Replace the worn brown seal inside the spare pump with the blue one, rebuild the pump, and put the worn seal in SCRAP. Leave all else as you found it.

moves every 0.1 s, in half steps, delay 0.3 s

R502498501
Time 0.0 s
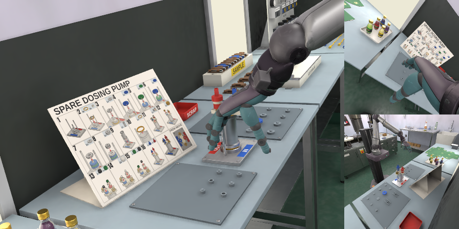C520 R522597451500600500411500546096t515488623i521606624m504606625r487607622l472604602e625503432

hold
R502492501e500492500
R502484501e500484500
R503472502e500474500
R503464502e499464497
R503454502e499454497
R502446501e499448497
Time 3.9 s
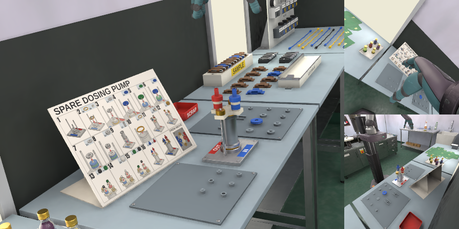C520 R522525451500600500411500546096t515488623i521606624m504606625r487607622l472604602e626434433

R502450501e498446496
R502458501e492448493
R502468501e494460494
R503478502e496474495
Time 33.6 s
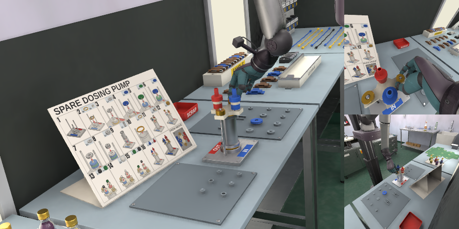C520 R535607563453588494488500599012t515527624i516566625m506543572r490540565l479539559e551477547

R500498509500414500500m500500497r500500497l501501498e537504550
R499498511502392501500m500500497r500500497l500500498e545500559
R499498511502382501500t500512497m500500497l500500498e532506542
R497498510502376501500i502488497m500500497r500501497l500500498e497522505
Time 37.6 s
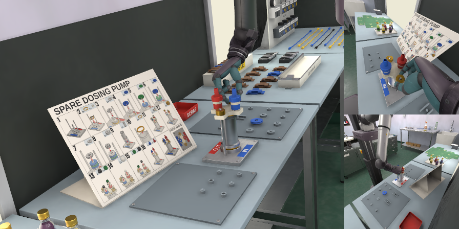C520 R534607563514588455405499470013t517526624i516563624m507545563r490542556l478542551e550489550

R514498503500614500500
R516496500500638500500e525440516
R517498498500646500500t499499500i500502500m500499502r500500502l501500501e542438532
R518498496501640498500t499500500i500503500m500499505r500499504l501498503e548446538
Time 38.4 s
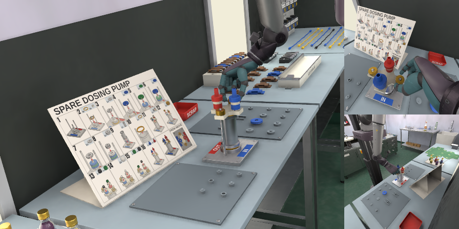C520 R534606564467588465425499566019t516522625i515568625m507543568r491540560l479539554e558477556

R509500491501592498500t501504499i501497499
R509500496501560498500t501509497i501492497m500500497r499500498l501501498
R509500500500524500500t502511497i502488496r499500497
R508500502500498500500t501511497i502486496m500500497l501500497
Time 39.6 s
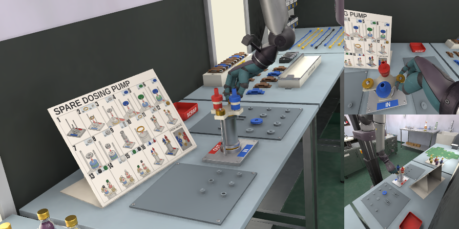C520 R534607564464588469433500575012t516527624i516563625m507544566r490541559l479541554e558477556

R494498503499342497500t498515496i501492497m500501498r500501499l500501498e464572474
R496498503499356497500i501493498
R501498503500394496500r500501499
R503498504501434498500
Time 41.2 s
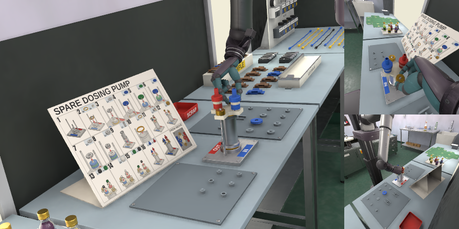C520 R534607564512588454403500474015t517525624i516566625m507545563r490543556l478542551e550490550

R516498495500644500500t501500500e550442541
R515498492499636497500e531460522
R516498491497628496500t498501500i499497500m499499512r500498510l501497509e500478491
R515500490497622496500e468494458
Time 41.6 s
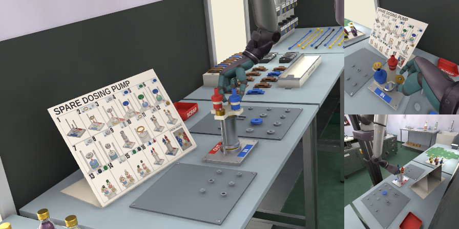C520 R534606564475588459413498549019t517522624i516568625m507545563r490543556l478542551e556479555

R513502489499618497500t499502500i500499500
R511500492501596498500t500508499i501495499m500500501r500500501l500500501
R510500494503562499500t500505500i500498500m500500501r500500501l500500501
R508500498503528499500t500501500i499500500
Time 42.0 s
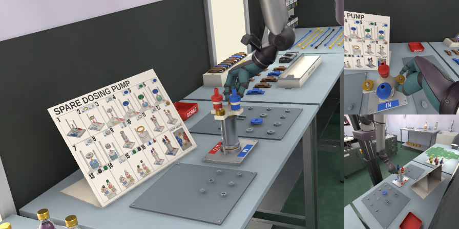C520 R534606563455588482464501593016t515524624i515566625m506543574r490540565l479539559e554477552

R506500501501500498500t500502499i500494498m500500499r499500500l501500500
R502500505500466500500t500508498i501489497m500500497r500500497l501500497
R499498511500432500500t500505499i501491498
R497498510501404503500t500507499i501490498m500500497r500500497
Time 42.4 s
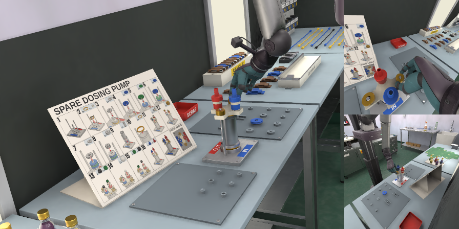C520 R535606563453588494488500599013t515528624i515567625m506543574r490540566l479539560e551477547

R497498510501388503500t501509498i502490498m500500497r500500497l501500497e549500561
R497498510501382503500t501512497i502490497m500500497e518510526
R493498508500376500500t502514496i502489497m500500497r500500497e492520498
R493498505500368500500m500500497r500500497l500500498e481532489
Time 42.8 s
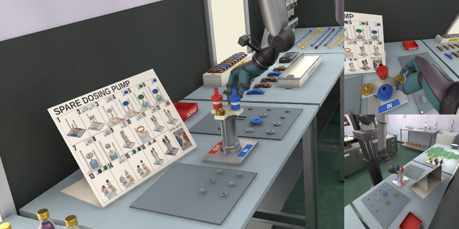C520 R535606564460588475447500585012t515527624i515564625m506543570r490540562l479539556e557477555

R492498502501360498500t500513496i501490497m500500497l500500498e480542491
R493498501501352498500i501491497m500500497r500501497l500501498
R494498499501356498500m500500497
R496498498499386497500
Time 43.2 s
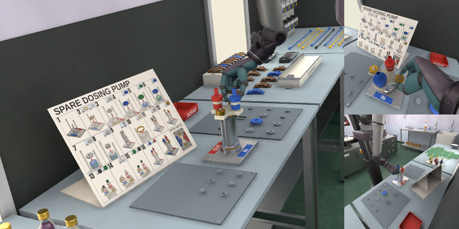C520 R534606564485588455405499530012t516526624i515563625m506543566r490540559l479539553e556481555

R498498499499430497500t500510498i501493498m500501499
R503498499498480499500t500502500i500497500m500500501
R506498501500526500500t500498500i500501500r500500501
R509498500499576502500t500496500i500501500
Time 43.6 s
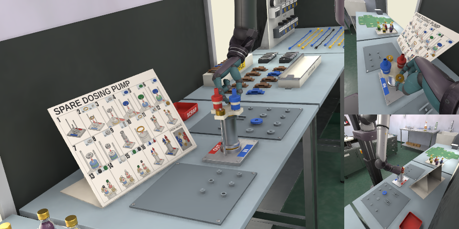C520 R534607564517588456406500465012t516527624i515565625m506544563r490541557l479540552e551489552

R512498500500616500500e528446520
R514498499500638500500
R515498497500644500500t500501500e553440540
R517498493500636500500t500501500e556452544
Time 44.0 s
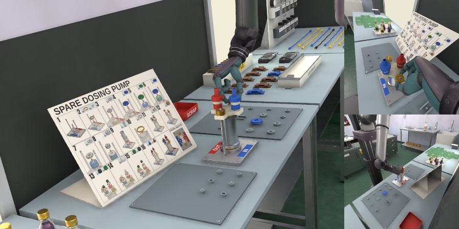C520 R534606564502588453400499494016t516524624i515566625m506544564r491541558l479540552e554485554

R516500491499628497500e528470520
R515500490497622496500t500501500m500500510r500499508l500499508e489490483
R512502491499618497500t500505499i501495499m500500509r500500507l500499507
R510500490501618498500t500510499i501490498m500501504r499501503l500500503
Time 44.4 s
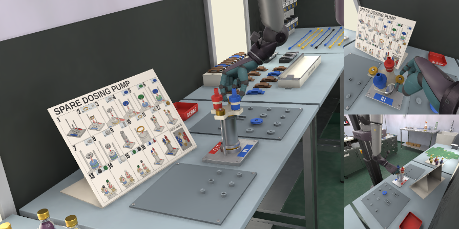C520 R534606564468588464424499565017t515523624i515566625m506544565r491541558l479540552e561477560

R511500492501596498500t500503501i500501501m500501502r499500502l500500502
R510500494501564498500t500501500i500499500l500500501
R508500498501528498500t501505499i501492498m499500500r500500499l500500499
R504500500501500498500t501510497i502485495m500500497r500500497
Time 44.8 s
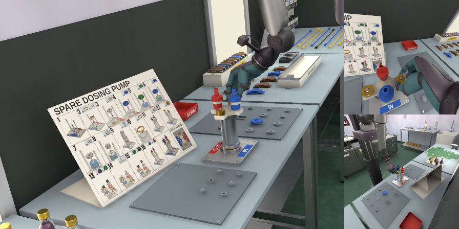C520 R534606563453588489477500597013t515527624i515565625m507544572r490541564l479539558e555477552

R502500505500466500500t501509498i502486496l501501497
R501498507500432500500t500510498i502486496m500500497r500500497
R498498508501404503500t500510497m500500497r500500497l501501498
R497498510501388503500m500500497l500500498e553496558
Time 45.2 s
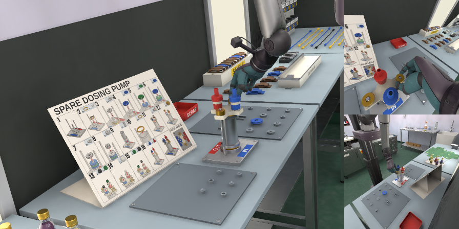C520 R535606563454588493484500599012t516528624i516565625m507544571r490540563l479539557e554477551

R497498510502384501500m500500497r500501497l500500498e534500537
R497498510502378501500e486516492
R494498506501366498500t501513497i501490497m500500497r500501497l500501498e456536464
R492498502501354498500e449554461
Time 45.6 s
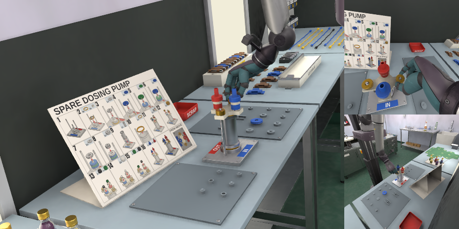C520 R534606564464588469434499576013t515526624i516563625m507544567r490540560l479540554e561476559

R493498501499346497500
R496498500499354497500t499514497m500501498r500501499l500501498
R498498499499388497500
R503498499499434497500t499509498i501494498l500500499
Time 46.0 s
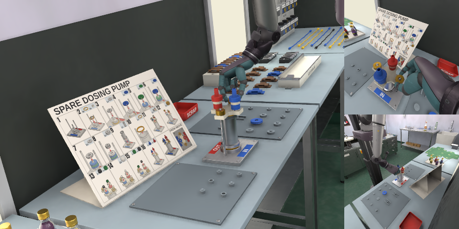C520 R534606564494588454400498509013t517525624i515562625m507544564r490541557l478541552e555483554

R504498500501484498500t499501500i500497500m500499501r500499500l500499501
R506498501500530500500t500496500i500499500
R509498500500580500500t500494500i500501499
R512498500499618502500
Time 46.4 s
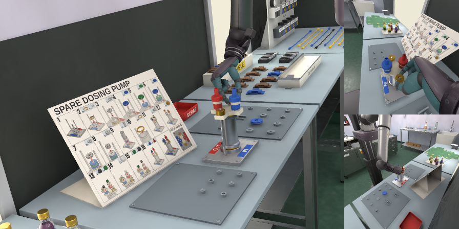C520 R534606564518588456407500463013t517527624i515565625m507545563r490542556l478541551e551489552

R513498498499640502500t500499500
R515498497500646500500e555440541
R517500493499638497500t499501500i500503501m500500505r500498503l500500503e551454539
R516500491497628496500t499501500m500500506r500499506l501500503e522474514
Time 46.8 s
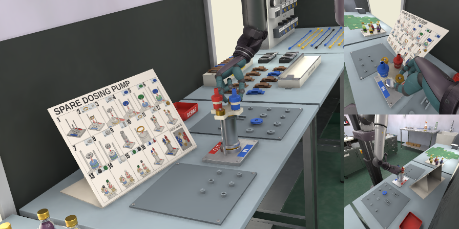C520 R534606564492588453401499515018t517522624i515566624m507544564r490541557l478541552e556482555

R516500488497622496500t498500500i500498501m500500509r500500509l501498507e483492477
R513500489499618497500i500496500
R510500490501616498500t499502500i500498500
R509500491503592499500t500501500i500499500
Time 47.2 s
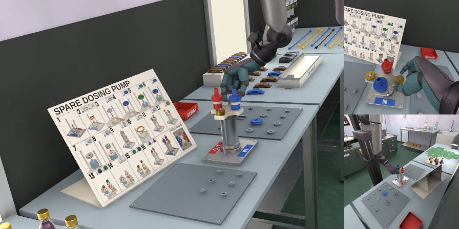C520 R534606564462588470437500578018t516523624i515569625m507543570r490540563l478540556e560476559

R508500493501560498500t500505500i500498500
R508500498501524498500i500499500
R504500502500498500500t500504500
R502500505502464501500i500495499
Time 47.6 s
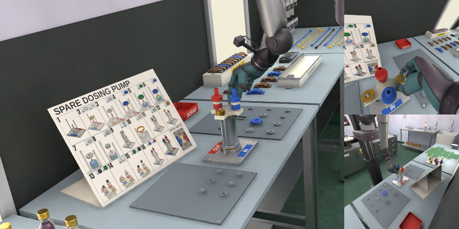C520 R535606563453588493486500599016t515524624i515567626m507544574r490540566l478539559e554477550

R500498509502428501500t500506498i501489497m500500498r500500498l500501499
R497498510500402500500t501512497i502485496m500500497r500500497l501500497
R497498510500388500500t501514496i502486496m500500497r500500497l501501497
R498498508500384500500m500500497r500500497e533500536
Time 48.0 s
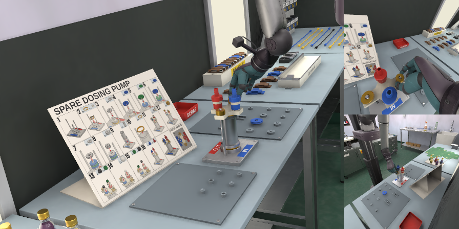C520 R535606564455588488473500596013t515527624i515565625m507544574r490540566l478539559e555477553

R495498509502378501500m500500497r500500497l501501498e482520488
R494498506500366500500m500500497r500500497l500500498e452542462
R492498502500354500500m500500497r500500497l500500498e449556461
R491496500499344497500
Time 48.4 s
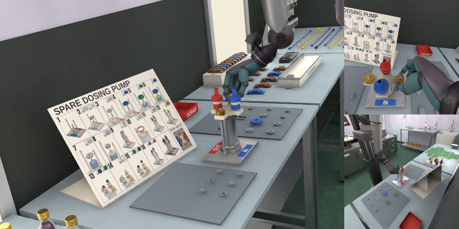C520 R534606564470588464422499562012t516526624i515563625m507544569r490540562l479540556e560477559

R494498499499356497500t499515496m500500497r500501497l500501498
R498498499499392497500
R501498498499434497500t499516496i502489497m500500497l500501498
R503496499501466498500m500501498r499501498
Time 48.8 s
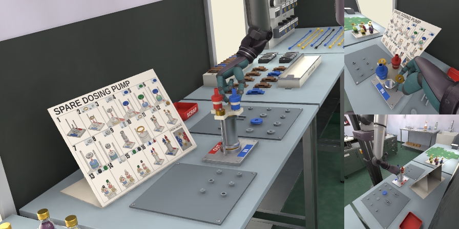C520 R534606564501588453400498496013t516525624i515562625m507544567r490540559l479540554e554483554

hold
Rt500512497i502486496r500501499l500501499
hold
Rt500509498i502487496r500501500
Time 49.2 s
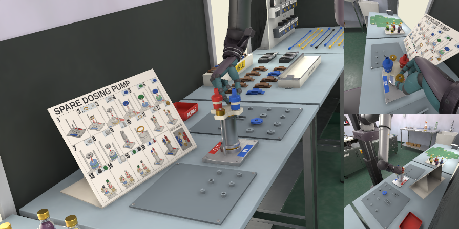C520 R534606564520588457409500458011t515529624i515565626m507545563r490542556l478541551e551490551

R500498500499502502500t500507498i501489497
R502498501499514502500t500503499i500495499
R504498500499534502500t500499500i500501500r500499500
R506498501500572500500t500498500i500503500
R509498500500610500500t500496500i500504500
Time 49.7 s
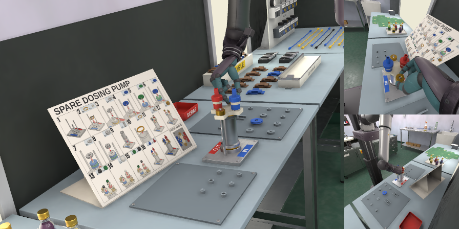C520 R534606564520588457409500458012t515528624i515566626m507545563r490543556l478542551e551490551

R512498500500634500500
R514498496500644500500e549438536
R516498495500640500500e557448545
R516500491498632499500t501500500
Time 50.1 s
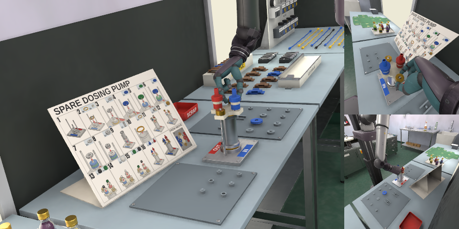C520 R534606564500588453400499498018t515525624i515570626m507545563r490542556l478542551e555483554

R515500490496624498500t501500500i500494499m499499511r500499509l501497509
R513502489499618497500t501504500i501494499
R510500490499618497500t500509499i501490498m500500506r500500505l500499505
R512500491502604496500t500504500i500498500m500500503r500500503l500500502
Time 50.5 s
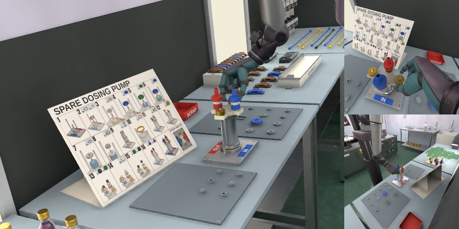C520 R534606564467588465427499568020t515523624i515570626m507545564r490541556l478542551e561476559

R511500492501574498500t500499500
R509500496501538498500t501504499i500494498m499500500r499500500l501500500
R504500500500506500500t501510498i501488497m500500497r500500497l500500497
R503500504500478500500t501512497i502486496l501500497
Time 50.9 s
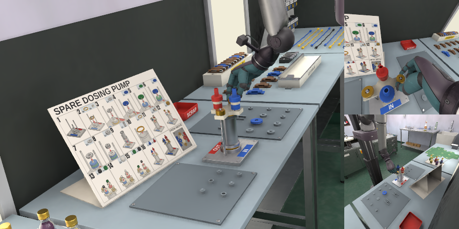C520 R535606563454588490479500598013t515526624i515566625m506543573r490540565l479539559e554476551

R501498507502442501500t501512497i502485496m500500497r500500497
R499498511502412501500m500500497r500500497l501501498e540498547
R497498510502392501500m500500497l500500498e550496555
R497498510500384500500m500500497r500500497l500500498e545498547
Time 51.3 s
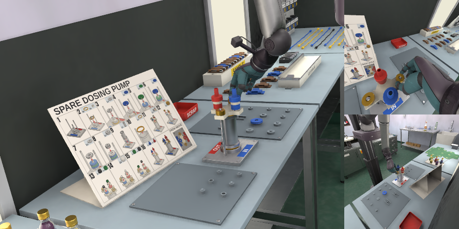C520 R535606563454588491483500598011t516528624i515565625m506543571r490540563l479539557e555476552

R495498509502380501500t500513497m500500497l500500498e504510509
R493498508502370501500i502488497m500500497r500501497l500501498e464534474
R491498504500356500500e449552461
R493498501499346497500i501490497m500501497l500501498e451564464
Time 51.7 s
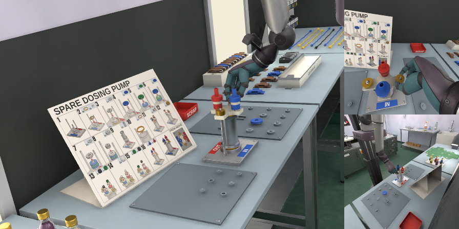C520 R534606564465588468432500574012t515526624i515563625m506544567r490540560l479540554e561476559

R494498499499346497500i502491497r499501499
R496498498500376496500
R501498498499418497500t499512497i501493498r500501499l500501499
R504498500499470497500t499504499i500496499r501500500l500501500
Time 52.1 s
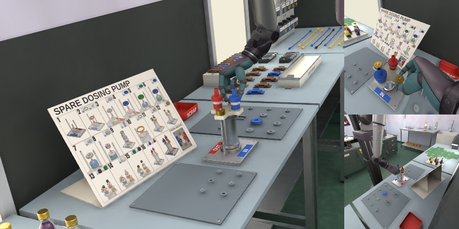C520 R534606564496588453400498505013t516525624i515562625m506544564r490541557l479541552e553485553

R507498499500514500500t500498500i500499500m500500501l500500501
R509498500500566500500t500495500i500501500r500499501l500499501
R513500500500608500500t500494500i500502499
R514500499500634500500t500496500
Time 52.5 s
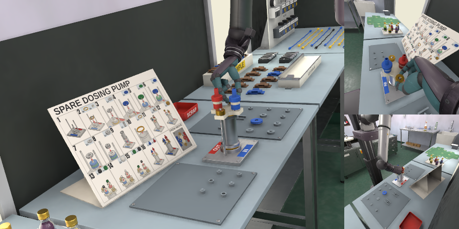C520 R534606564517588456407500464013t516526624i515565625m506545563r491542557l478542551e551489551

R514498499500644500500t500499500i500501500e553440540
R516498495500640500500t500501500i500503500m500499503r500500502l501500502e555448541
R515498492499630497500t499502500m500500506r500500504l500500503e533466523
R516500491497622496500t499505500i500497500m500499510r500499508l501498507e495486488
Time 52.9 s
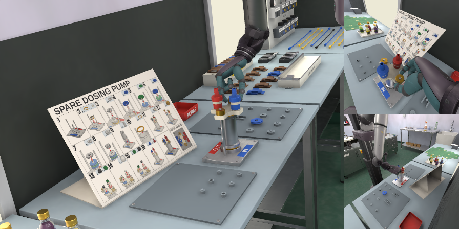C520 R534606564490588454402499520020t516521624i515567625m506545564r490541557l478541552e557480556

R513500489499618497500t499505500i500497501e465498460
R510502490501618498500t500505500e447502442
R509500491501602498500t500504500i500498500l500500501e452504442
R510500494501570498500t500504499i500495499m500501500e464506453
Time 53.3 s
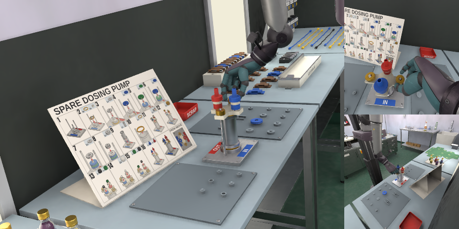C520 R534606564464588468433499575018t516523624i515568625m507544570r490540562l478540556e561476559

Rt500508498i501490497m500500497r500501498l500501498e480502473
R506500501501506498500t501512496i502485495r500500497l501500497
R504498505500474500500t501511497m500500497l501501497
R502498508502438501500m500500497r500500497l501501497
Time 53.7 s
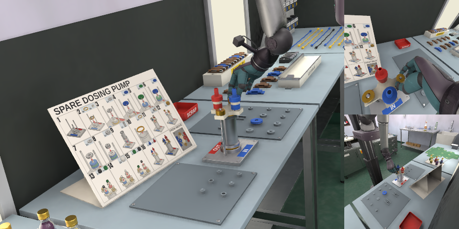C520 R535606563453588493487500599012t515528624i515567626m507543574r490540566l479539559e553476550

R501498510502408501500t500511497m500500497r500500497
R499498511501390503500t499511497m500500497l500500498
R499498511500384500500m500500497r500500497l500500498e545498547
R499498511502380501500e500512504
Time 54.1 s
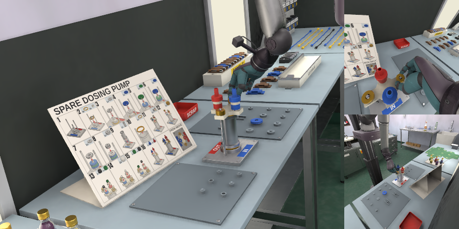C520 R535606563454588489477500597011t516528624i515565625m507543570r491540562l479540556e555476552

R495498509502368501500t500513497i502489497m500500497r499501497l500500498e460534469
R493498505501354498500e449552461
R494498503499344497500e451566464
R495498502500346496500t498515496i501492498m500501498r500501499l500501499
